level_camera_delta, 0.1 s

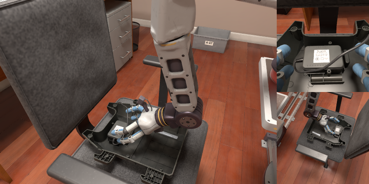R -51 539 498, -78 55 30, 37 2 93, 98, tips 18 -57 146, 18 57 146, -18 58 146, -18 -58 146. Base. Camera 1085, 0 61 79, 100 1 0

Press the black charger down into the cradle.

R506486497496501485501t500500500i500500500m500500500r500500501 B500500500
